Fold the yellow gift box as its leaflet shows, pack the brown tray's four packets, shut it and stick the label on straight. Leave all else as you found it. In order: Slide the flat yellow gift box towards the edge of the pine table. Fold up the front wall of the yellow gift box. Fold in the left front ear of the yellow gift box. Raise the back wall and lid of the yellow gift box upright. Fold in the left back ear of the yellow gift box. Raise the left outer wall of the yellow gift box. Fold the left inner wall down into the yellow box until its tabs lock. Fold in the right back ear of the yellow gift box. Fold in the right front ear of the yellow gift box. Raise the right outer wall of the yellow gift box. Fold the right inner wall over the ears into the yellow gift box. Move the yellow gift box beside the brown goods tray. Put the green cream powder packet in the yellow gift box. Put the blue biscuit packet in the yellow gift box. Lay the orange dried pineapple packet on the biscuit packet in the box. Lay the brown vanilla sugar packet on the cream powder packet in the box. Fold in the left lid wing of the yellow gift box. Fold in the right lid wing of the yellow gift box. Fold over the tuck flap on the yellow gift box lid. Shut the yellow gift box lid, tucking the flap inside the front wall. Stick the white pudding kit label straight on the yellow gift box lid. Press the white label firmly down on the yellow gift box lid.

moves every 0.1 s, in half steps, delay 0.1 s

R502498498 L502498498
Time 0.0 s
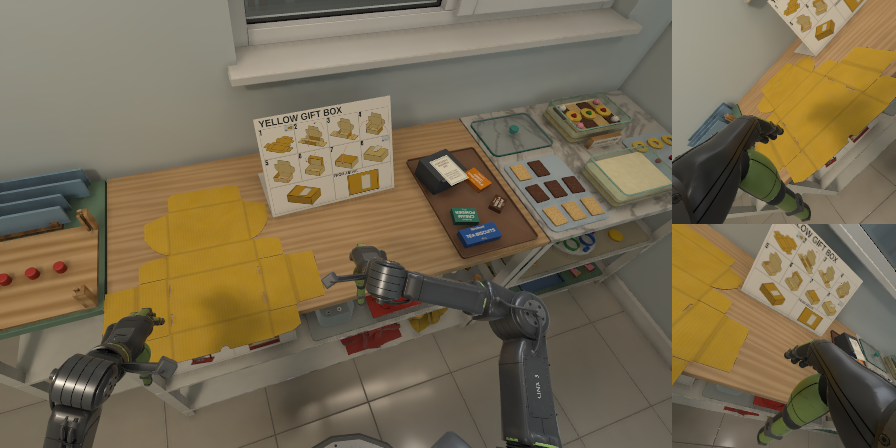C554 R526706355500600500490500599096t515488623i521606624m504606625r487607622l472604602e604677322 L421697308500600500511500401096t515512623i521394624m504394625r487393622l472396602e408698228

R502494500 L502494498
R502484500e498486500 L502484500e500488500
R502472498e500472500 L504470499e500474500
R502460498e498462500 L504458499e500464500
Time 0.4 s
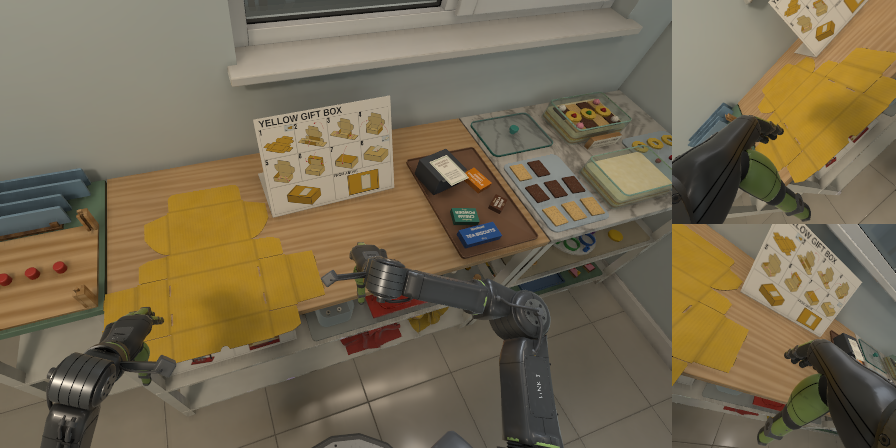C554 R526703355500600500490500599096t515488623i521606624m504606625r487607622l472604602e604675322 L421695308500600500511500401096t515512623i521394624m504394625r487393622l472396602e408697228

R504452499e498456500 L502450498e500456500
R502446500e498452498 L502444498e500448500
R502454498e498458500 L502454498e500458500
R502458498e498460500 L502458500e500462500
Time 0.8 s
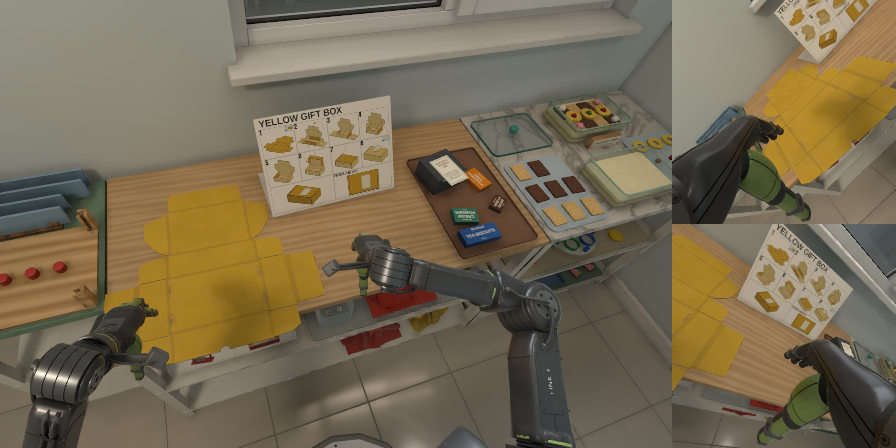C554 R526693355500600500490500599096t515488623i521606624m504606625r487607622l472604602e604666322 L422685308500600500511500401096t515512623i521394624m504394625r487393622l472396602e407686228

R502456498e498458500 L502456500e500460500
R502456498e498458500 L502456498e500460500
R504458497e498460500 L502456498e500462500
R504458497e498460500 L504458497e500464500
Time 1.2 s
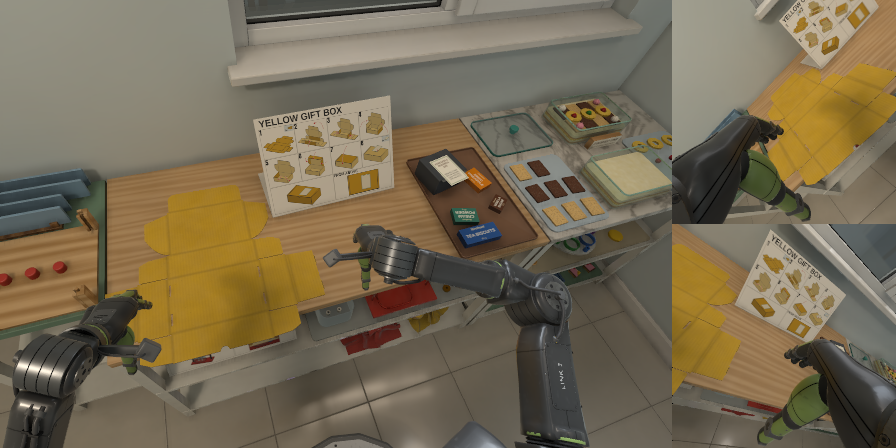C554 R526684355500600500490500599096t515488623i521606624m504606625r487607622l472604602e604657322 L421676308500600500511500401096t515512623i521394624m504394625r487393622l472396602e407677228

R502460498e498460500 L504460497e500464500
R502458498e498460500 L502458498e500464500
R502458498e498460500 L502456498e500462500
R502458498e498460500 L502456498e500460500
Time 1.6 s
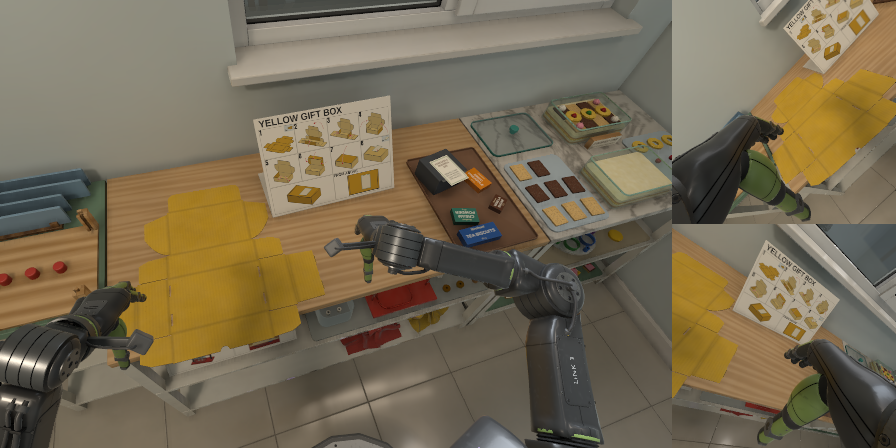C554 R526675355500600500490500599096t515488623i521606624m504606625r487607622l472604602e604648322 L421667308500600500511500401096t515512623i521394624m504394625r487393622l472396602e407668228

R502462498e498462500 L504462499e500464500
R504470497e500466500 L504470499e500474500
R504482499e500478502 L502482498e502488500
hold
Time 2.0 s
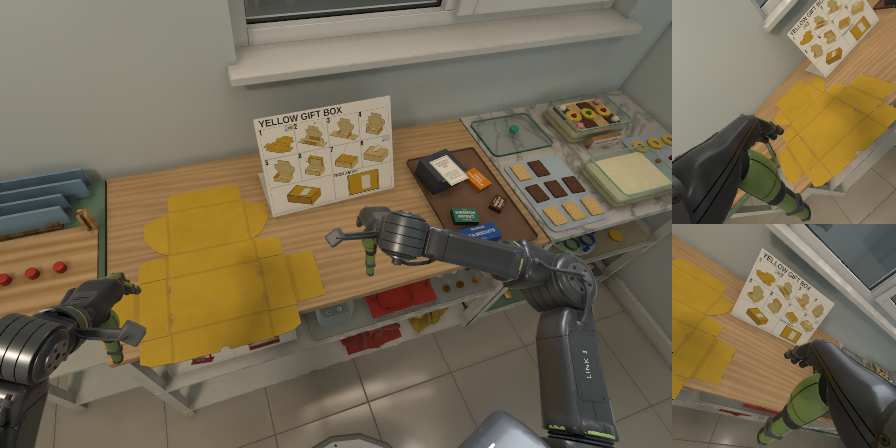C554 R526668355500600500490500599096t515488623i521606624m504606625r487607622l472604602e604640322 L421660308500600500511500401096t515512623i521394624m504394625r487393622l472396602e408661228

hold
hold
hold
hold
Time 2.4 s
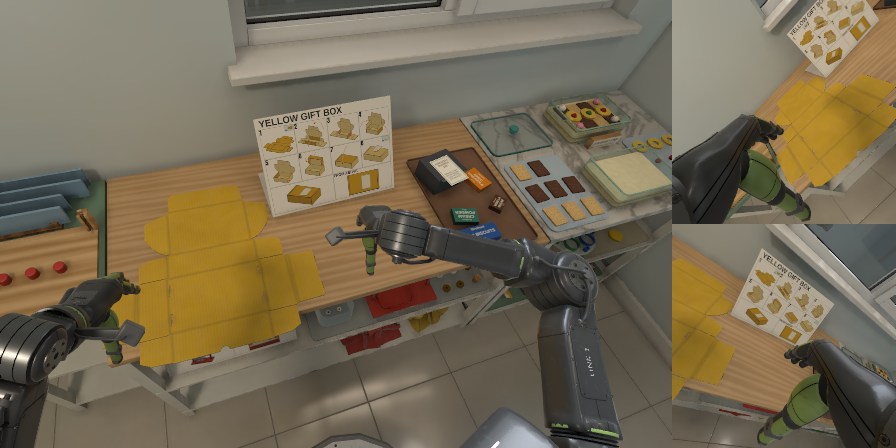C554 R526668355500600500490500599096t515488623i521606624m504606625r487607622l472604602e604639322 L421660308500600500511500401096t515512623i521394624m504394625r487393622l472396602e408660228

B501503501
B503510506
B506520512
B509531518
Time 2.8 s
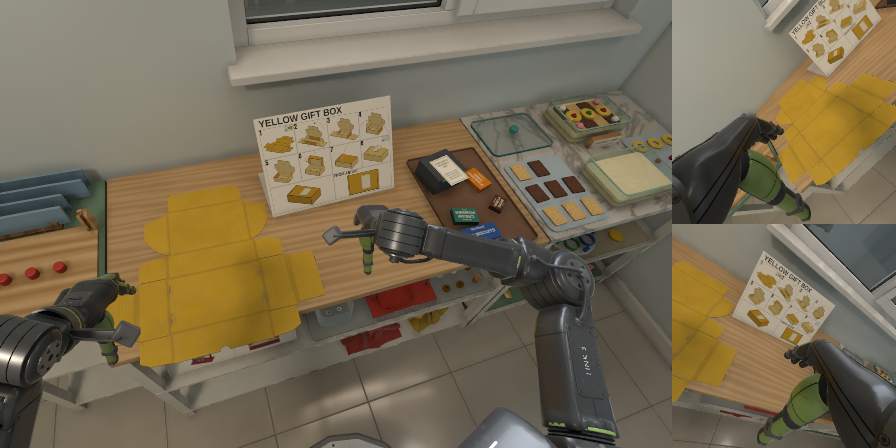C554 R523668355499600500489500599096t515488623i521606624m504606625r487607622l472604602e601639323 L419659307500600500512501401096t515512623i521394624m504394625r487393622l472396602e406660228

B511541522
B513548526
R496498497 B514552529
B514554530
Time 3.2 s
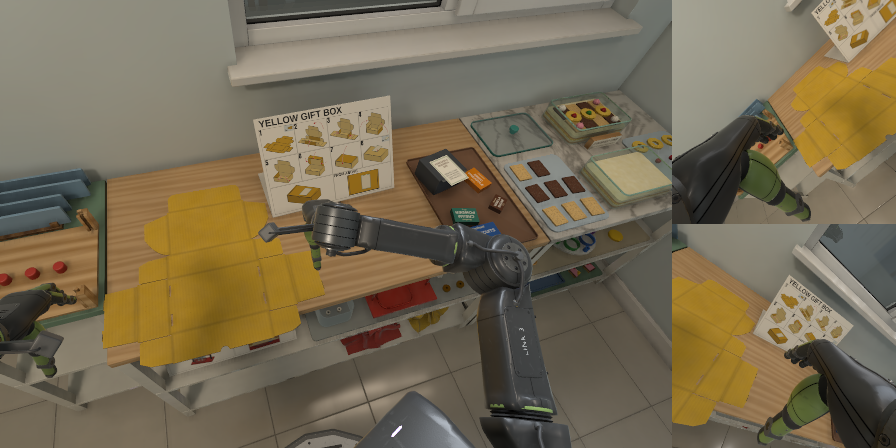C554 R494668357500600500482500598096t515488623i521606624m504606625r487607622l472604602e578639329 L393660301500600500519500402096t515512623i521394624m504394625r487393622l472396602e389660222

B514553530
B514551529
B513547527
B511541523
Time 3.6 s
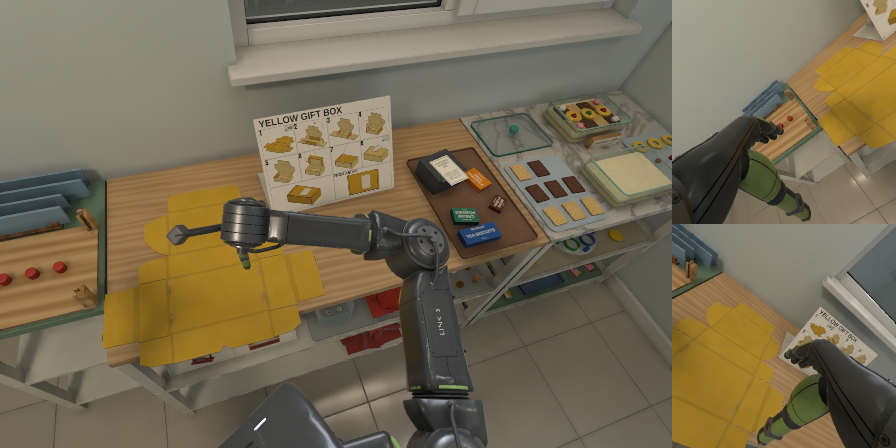C554 R459668355500600500473500596096t515488623i521606624m504606625r487607622l472604602e545639335 L363660290500600500528500404096t515512623i521394624m504394625r487393622l472396602e367660211

B509532518
B506522512
B503510506
hold
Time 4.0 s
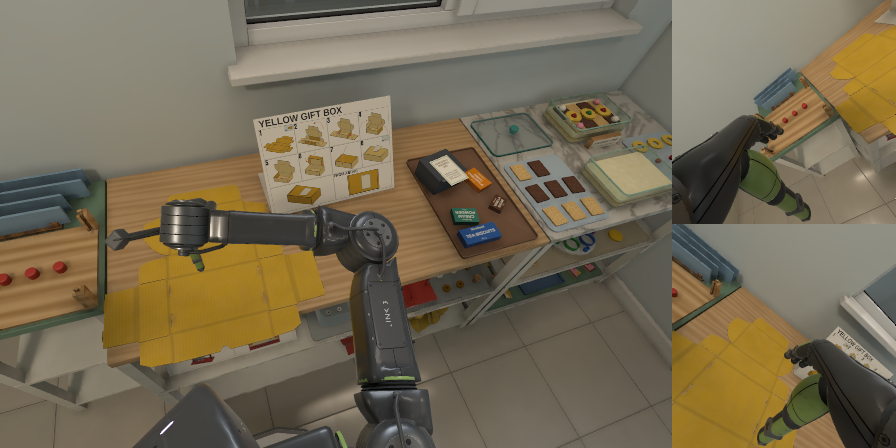C554 R439668353501600500468500595096t515488623i521606624m504606625r487607622l472604602e524639338 L347660283500600501533500405096t515512623i521394624m504394625r487393622l472396602e353660203

hold
hold
hold
hold
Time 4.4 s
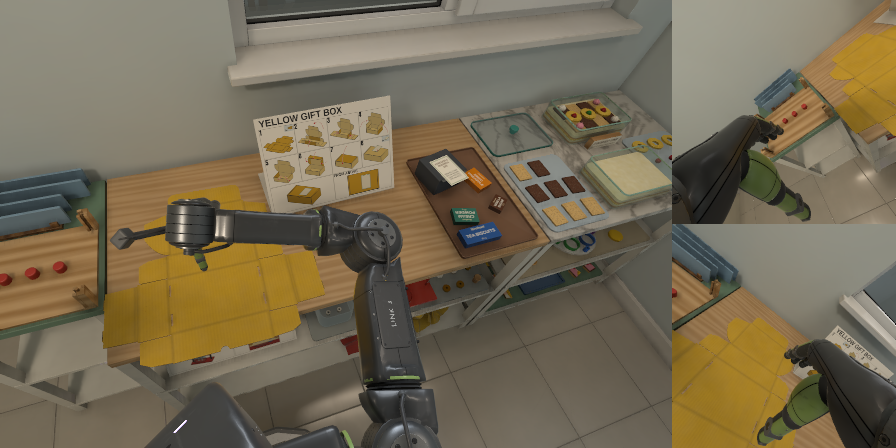C554 R441668353500600499468500595096t515488623i521606624m504606625r487607622l472604602e524639338 L349659284500600500532500405096t515512623i521394624m504394625r487393622l472396602e352660203

hold
hold
hold
R504498499
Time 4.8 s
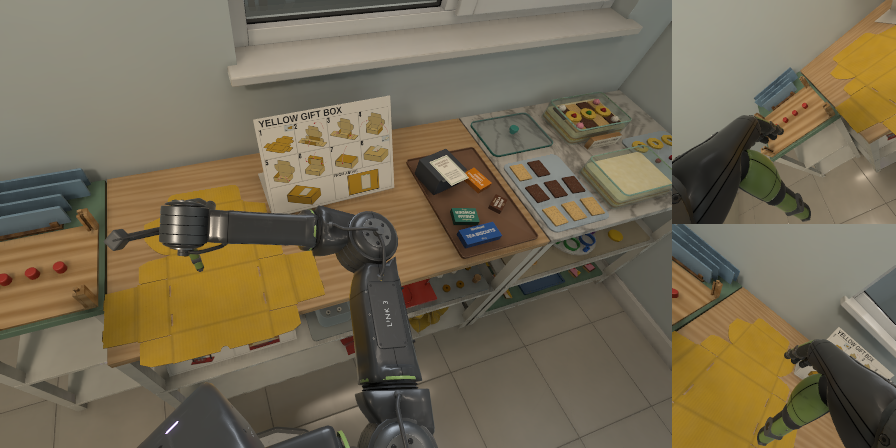C554 R440668353500600500468500595096t515488623i521606624m504606625r487607622l472604602e523639338 L348660284500600500533500405096t515512623i521394624m504394625r487393622l472396602e352660203

R499500496498500502500 L502498498
R495504491493500505500
R490510483487500510500e502508502
R483516478480502517500e504508501
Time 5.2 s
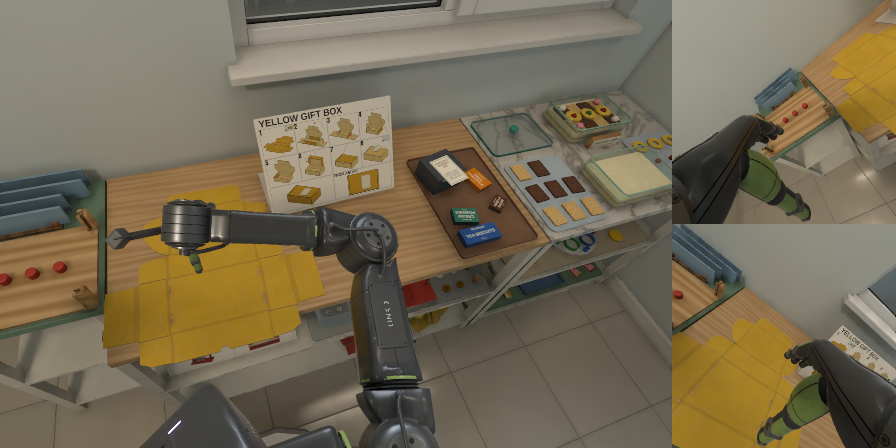C554 R439669352497600496468503595096t515488623i521606624m504606625r487607622l472604602e523640338 L348660283500600500533500405096t515512623i521394624m504394625r487393622l472396602e352661203

R478518471473504522500e508514503
R475518463463506527500e506518503 L504496499
R468516454456510530500e506522503
R465514448448514533500e506526503
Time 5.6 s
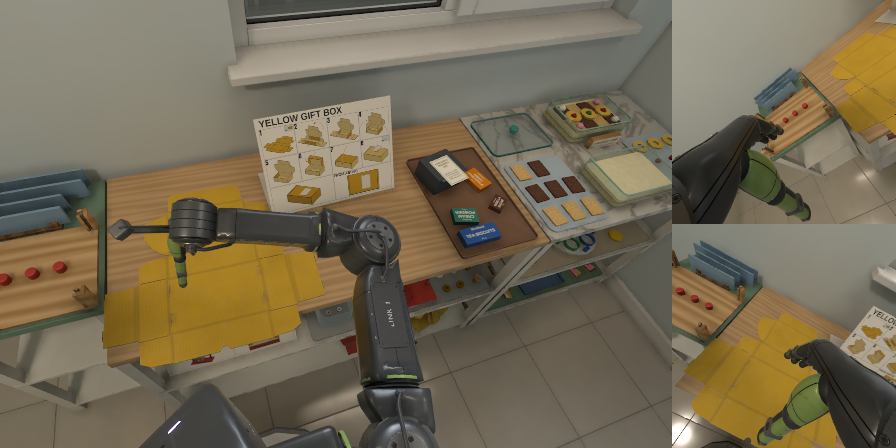C554 R432673344480594473470520593096t515488623i521606624m504606625r487607622l472604602e525642338 L348660284500600500533500405096t515512623i521394624m504394625r487393622l472396602e352660203

R462504442438518536500e515532504
R460492443429522540500e515534504 Le500500500
R461478447421526541500e517536504
R464466452412532538500e520538501
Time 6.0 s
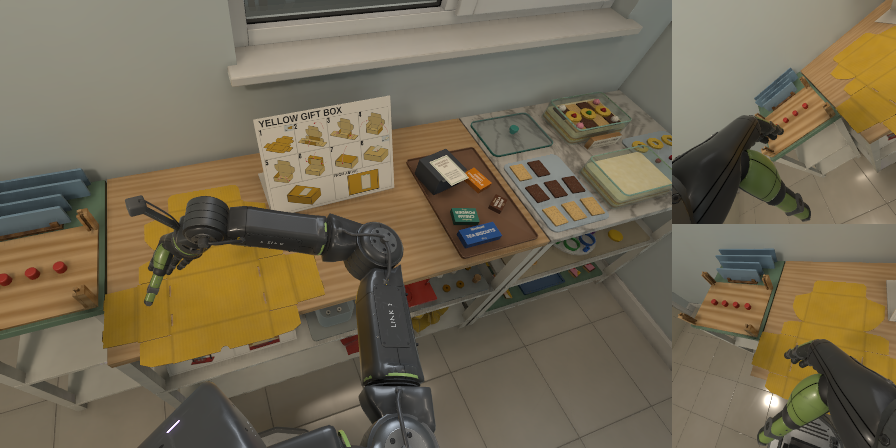C554 R422672330450562439472555579096t515488623i521606624m504606625r487607622l472604602e527649339 L348660284500600500533500405096t515512623i521394624m504394625r487393622l472396602e352660203

R467448466402536537500e518540500
R472438486394540534500e522542499
R479430513383544531500e522544497
R489432540375544528500e524548495
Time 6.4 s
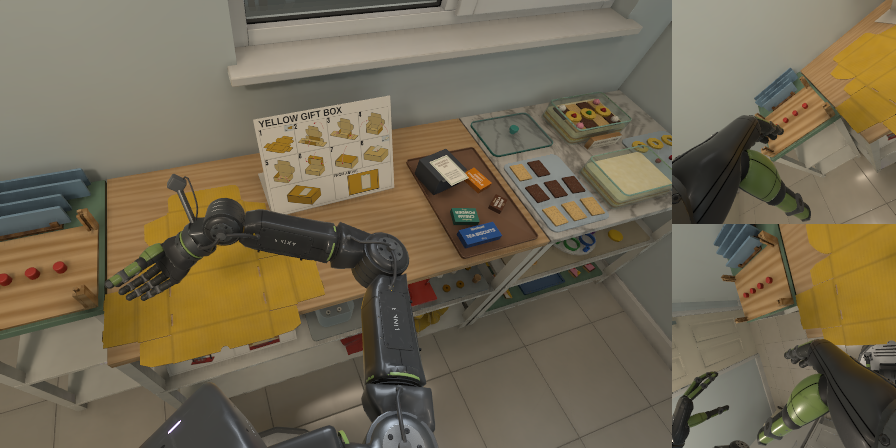C554 R413658325423494437469590529096t515488623i521606624m504606625r487607622l472604602e532657339 L348660284500600500533500405096t515512623i521394624m504394625r487393622l472396602e352660203

R499436571368546525500e525544493
R511458597364546522500e525548491
R524480620360546522500e527550488
R536510636355546521500e528548486
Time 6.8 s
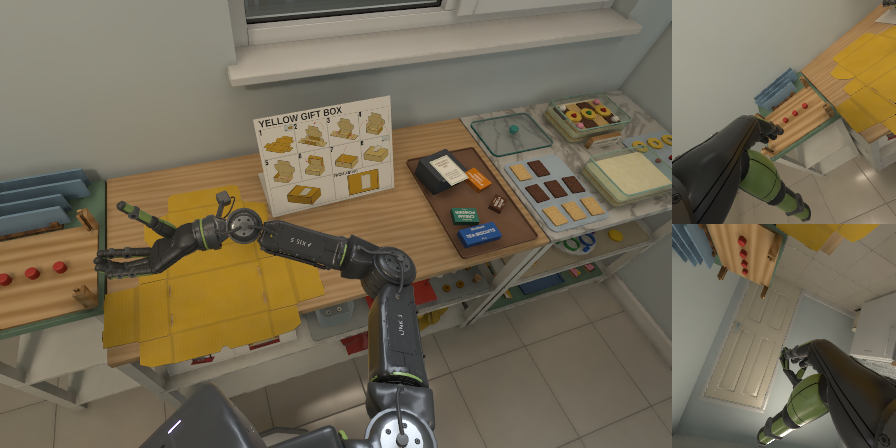C554 R413645345417444503449573454096t515488623i521606624m504606625r487607622l472604602e537667338 L348660284500600500533500405096t515512623i521394624m504394625r487393622l472396602e352660203

R549542645354546521500e526542486
R561576639356544523500
R571610626358546523500
R580632606360548522500
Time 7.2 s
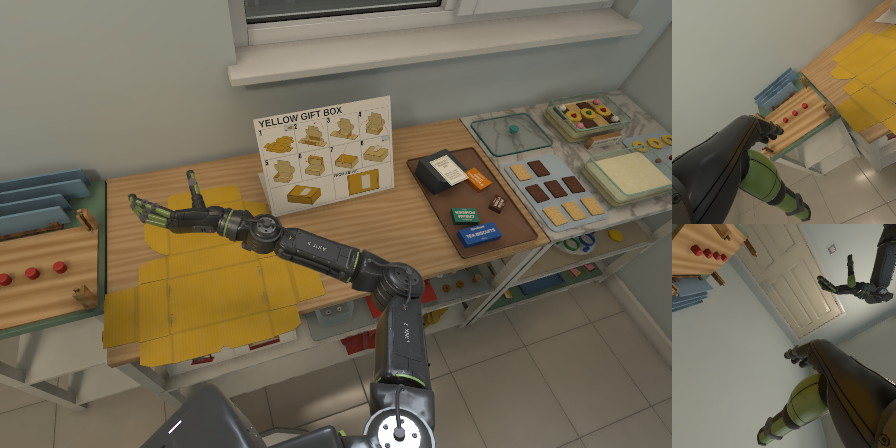C554 R425659379440482578422493438096t515488623i521606624m504606625r487607622l472604602e544676335 L348660284500600500533500405096t515512623i521394624m504394625r487393622l472396602e352660203

R587644581366550522500
R590644559378552520500e528522484
R589628535391554516500e525508491
R589602519407554510500e526492497
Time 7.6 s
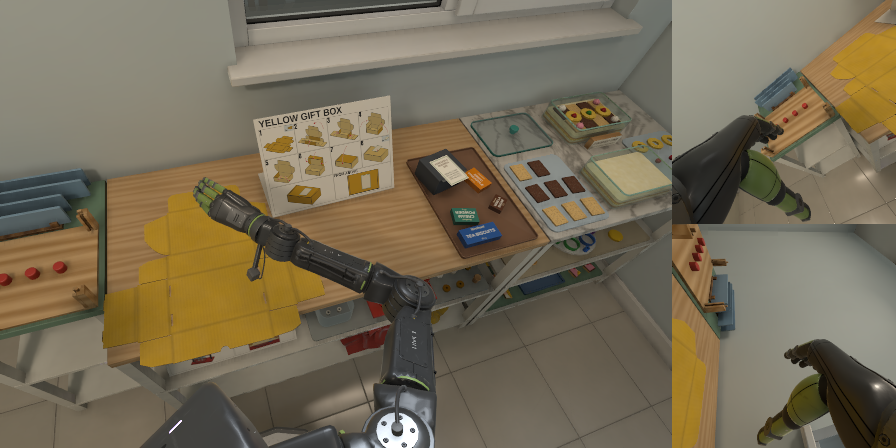C554 R445693395469557576415447505096t515488623i521606624m504606625r487607622l472604602e551683331 L348660284500600500533500405096t515512623i521394624m504394625r487393622l472396602e352660203

R586574507420552504500e524480501
R585554499432550501500e523472503
R582542491441548500500e521472503
R577534484449544499500e521472503
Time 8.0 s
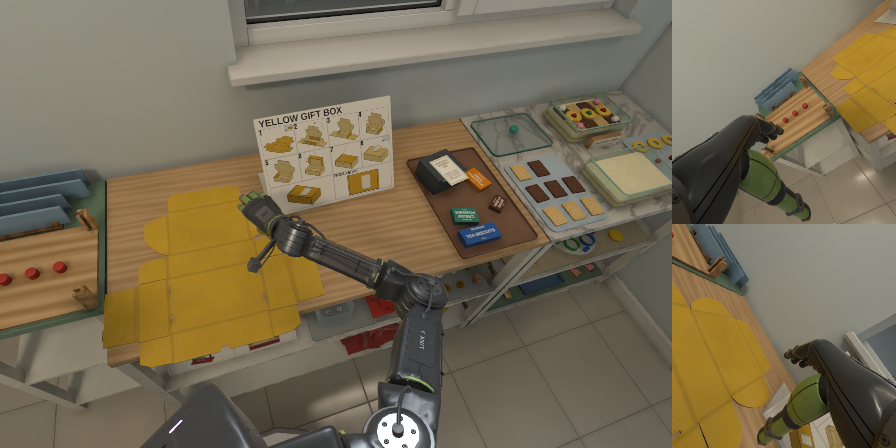C554 R464711395489591540431464563096t515488623i521606624m504606625r487607622l472604602e556680330 L348660284500600500533500405096t515512623i521394624m504394625r487393622l472396602e352660203

R572528479453540496500e517472504
R563522476459536495500e514476502
R555516475465532494500e514480500
R547512476471528494500e510484501
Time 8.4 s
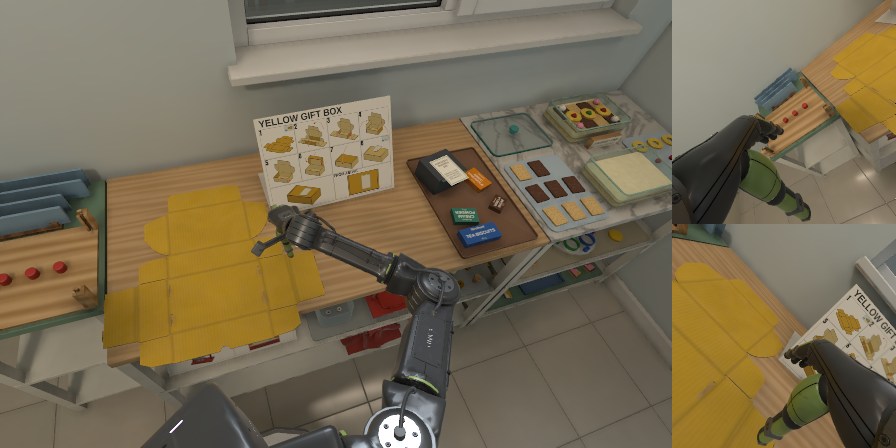C554 R479717389499600509454492588096t515488623i521606624m504606625r487607622l472604602e561674331 L348660284500600500533500405096t515512623i521394624m504394625r487393622l472396602e352660203

R542508478477524495500e508486501
R532504480481518496500
R523500487488512498500
R515500492492508497500
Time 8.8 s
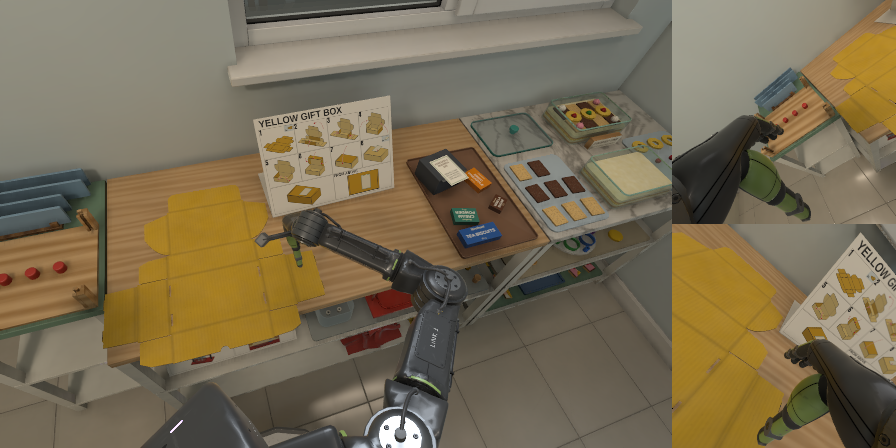C554 R487719384502600492469508595096t515488623i521606624m504606625r487607622l472604602e563671331 L348660284500600500533500405096t515512623i521394624m504394625r487393622l472396602e352661203

hold
hold
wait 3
R504496497
hold
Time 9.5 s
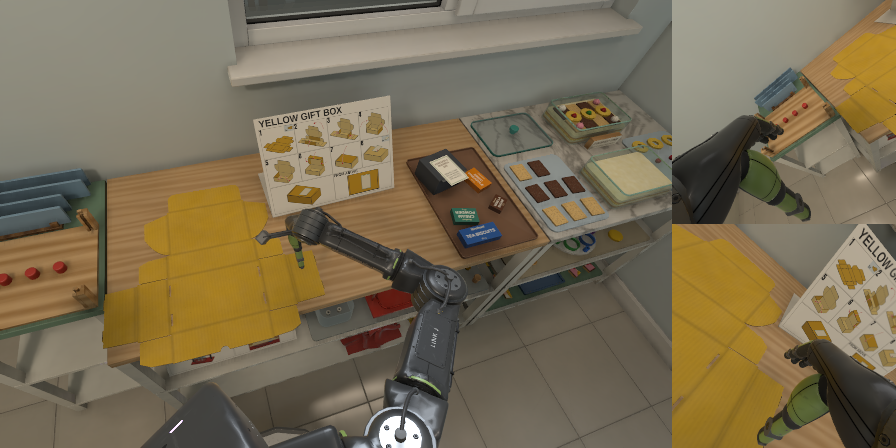C554 R488719383503599490472511595096t515488623i521606624m504606625r487607622l472604602e563671331 L348660284500600500533500405096t515512623i521394624m504394625r487393622l472396602e352660203

hold
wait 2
L502500500
L500504502500498498500
L499510506501496494500
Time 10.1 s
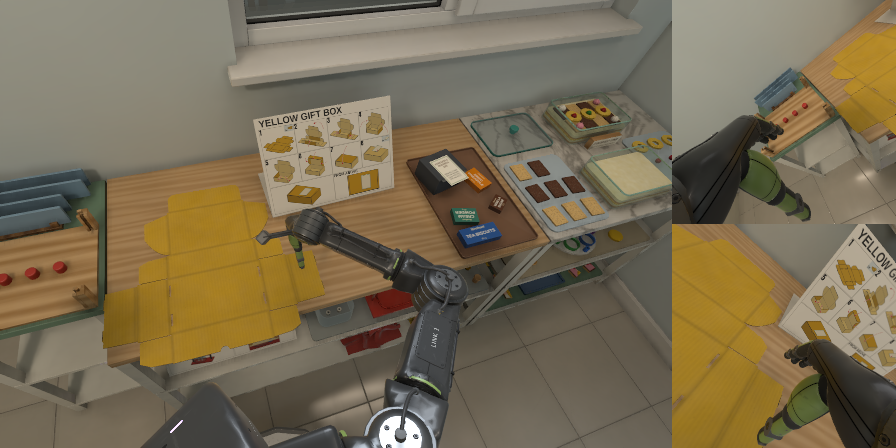C554 R488719383503599490472511595096t515488623i521606624m504606625r487607622l472604602e563671331 L348660284500600500533500405096t515512623i521394624m504394625r487393622l472396602e352661203

L497516510501496494500e501514504
L498522512501496492500e500520512
L498526518501496490500e500522512
L497534523500494488500e500522514
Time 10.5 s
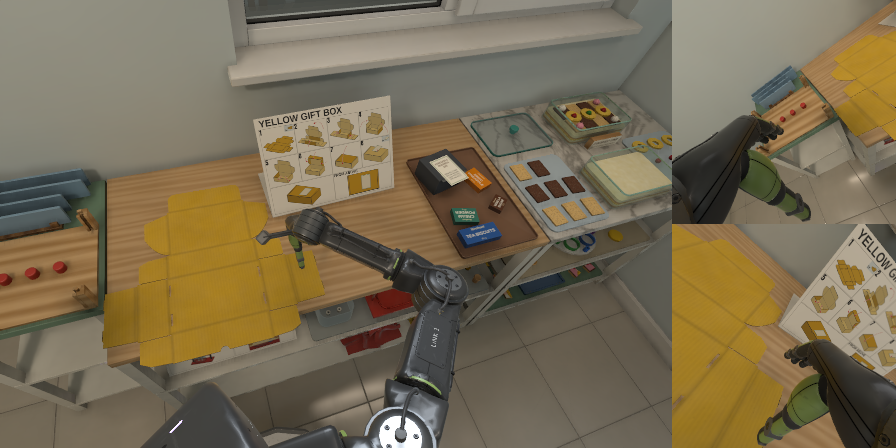C554 R488719383503599490472511595096t515488623i521606624m504606625r487607622l472604602e563671331 L347665287506600501536499407096t515512623i521394624m504394625r487393622l472396602e352663204

L498536529502494488500e500524516
L502542534502494488500e501528520
L507546537500494488500e501530524
L512548543500494486500e502532532
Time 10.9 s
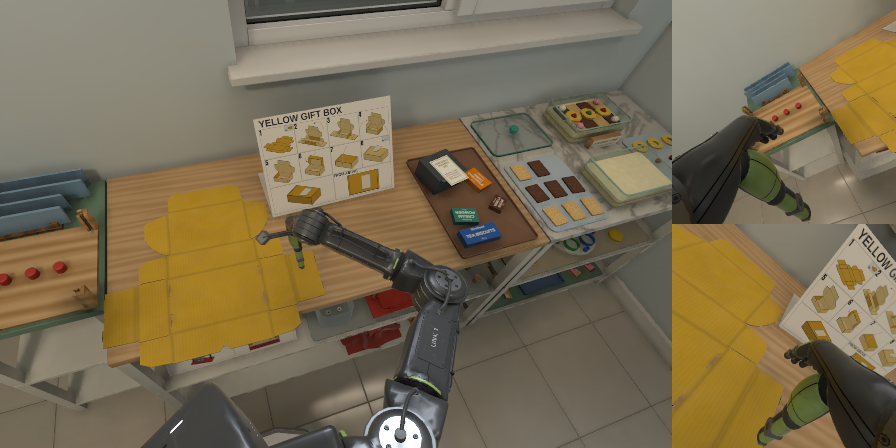C554 R488719383503599490472511595096t515488623i521606624m504606625r487607622l472604602e563671331 L347674294516599502540496408096t515512623i521394624m504394625r487393622l472396602e352668208

L515550551500496486500e501528538
L521552556498498488500e501526540
L528554561499500490500e502524546
L537552564499500492500e503520552
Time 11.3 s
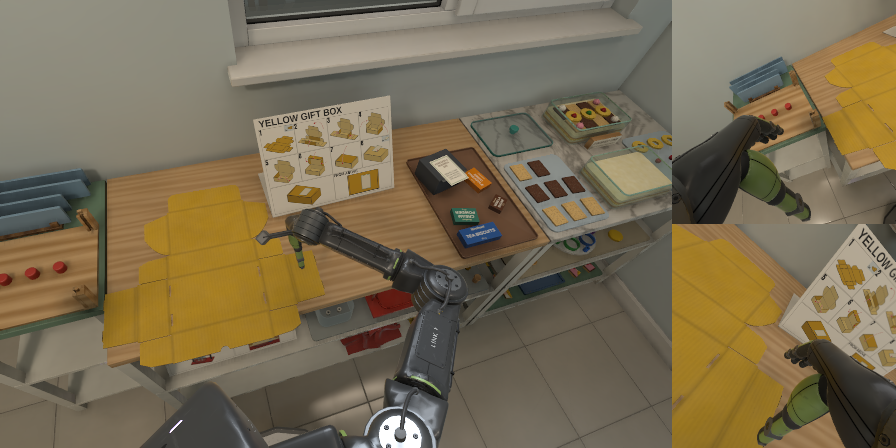C554 R488719383503599490472511595096t515488623i521606624m504606625r487607622l472604602e563671331 L350686305526597501541490409096t515512623i521394624m504394625r487393622l472396602e353675216

L541550565497500492500e503518554
L545546567497502494500e505516556
L551542568498504498500e506508560
L553538566496506503500e506502560
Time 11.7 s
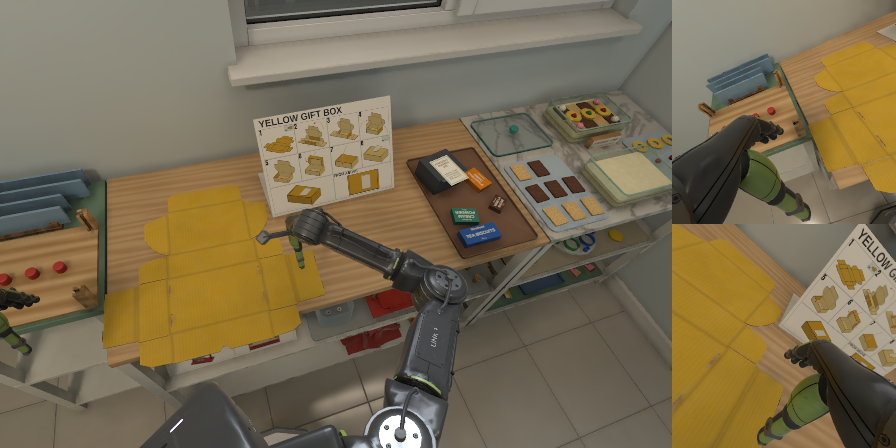C554 R488719383503599490472511595096t515488623i521606624m504606625r487607622l472604602e563671331 L359697320531595498539485409096t515512623i521394624m504394625r487393622l472396602e354679227

L555536563497506504500e506496560
L554532559497506506500e508492559
L551528554497508508500e509490557
L547526550497508510500e509486555
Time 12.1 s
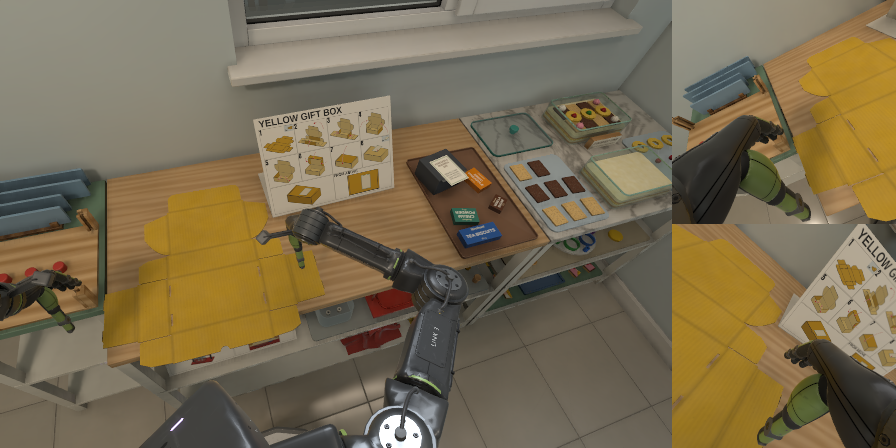C554 R488719383503599490472511595096t515488623i521606624m504606625r487607622l472604602e563671330 L371705334527596493535484408096t515512623i521394624m504394625r487393622l472396602e355678241

L544522547500506512500e509482551
L540516541500506512500e510480547
L533512536500506514500e512480547
L526510531500506514500e511480541
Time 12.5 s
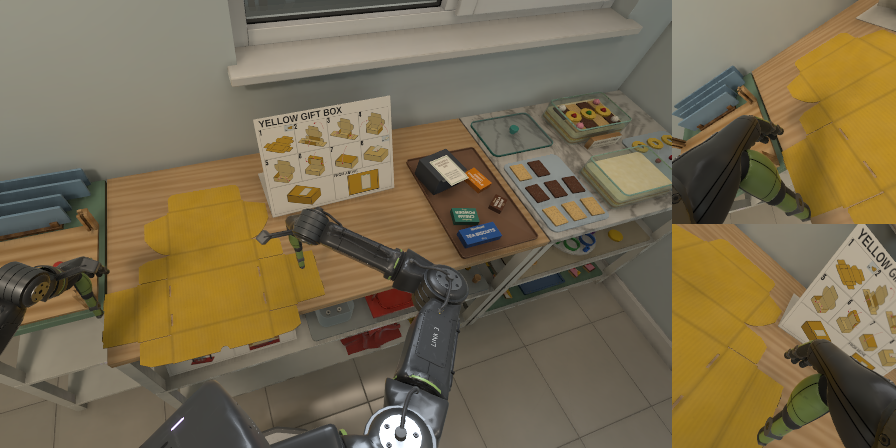C554 R488719383503599490472511595096t515488623i521606624m504606625r487607622l472604602e563671330 L379710344518598491531485406096t515512623i521394624m504394625r487393622l472396602e357674252

L523510525500506514500e508478533
L517506522500504512500e508476529
L513504519501502510500e507480523
L510500515501502510500e507484519
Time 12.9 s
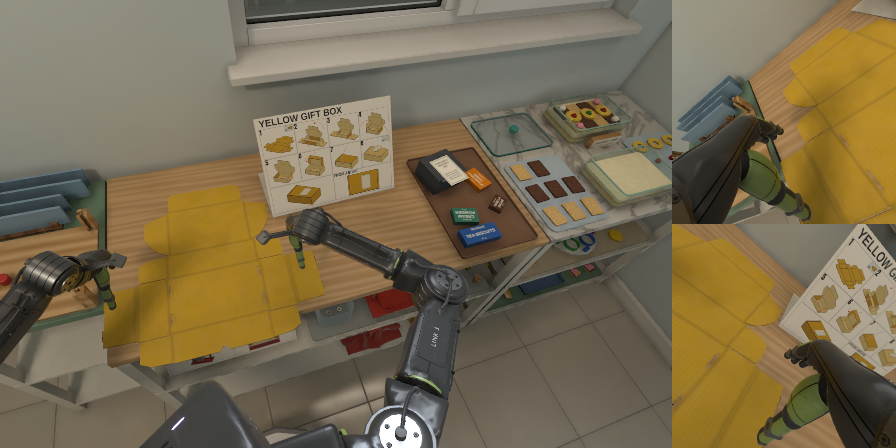C554 R488719383503599490472511595096t515488623i521606624m504606625r487607622l472604602e563671330 L383713350508599490529488405096t515512623i521394624m504394625r487393622l472396602e359669260

L505500509501502508500e506490515
L505500505501502506500e506494513
hold
hold
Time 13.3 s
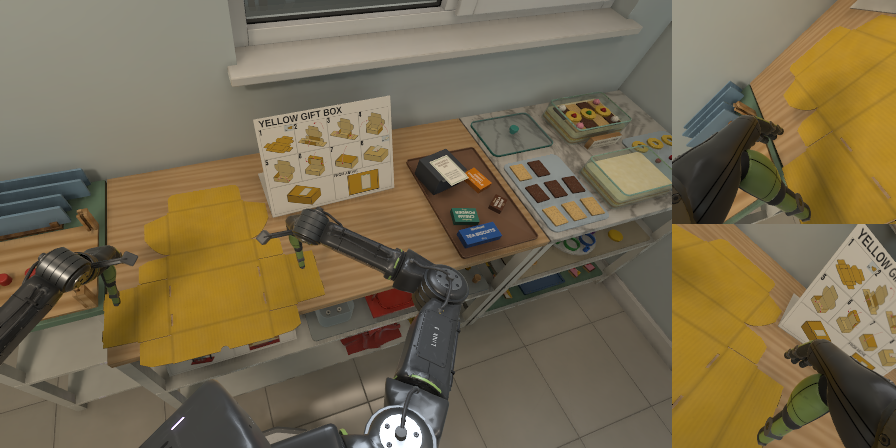C554 R488719383503599490472511595096t515488623i521606624m504606625r487607622l472604602e563671330 L384713353503599490528489405096t515512623i521394624m504394625r487393622l472396602e360667263

L500496498
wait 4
L502496498
L501496496
hold
hold
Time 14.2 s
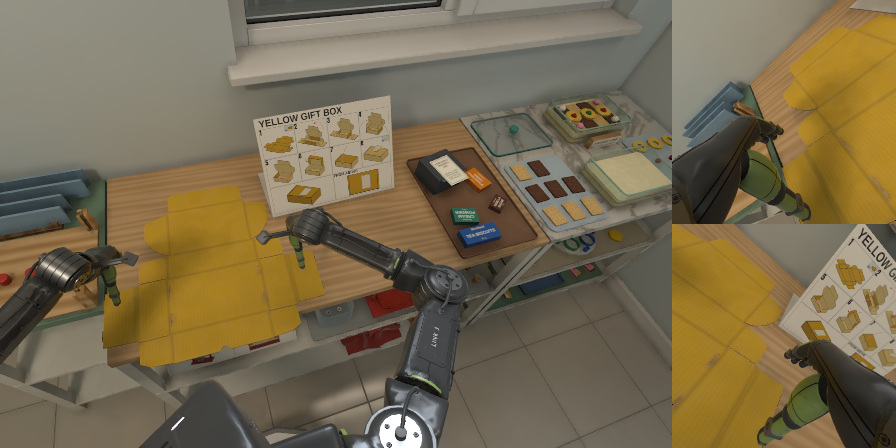C554 R488719383503599490472511595096t515488623i521606624m504606625r487607622l472604602e563671330 L384713352503599490528490405096t515512623i521394624m504394625r487393622l472396602e360666263

R496536497 L498528498
R491574495 L496560497
R491590493500500502500 L496574497
R491584493502498502500e489532493 L496570497
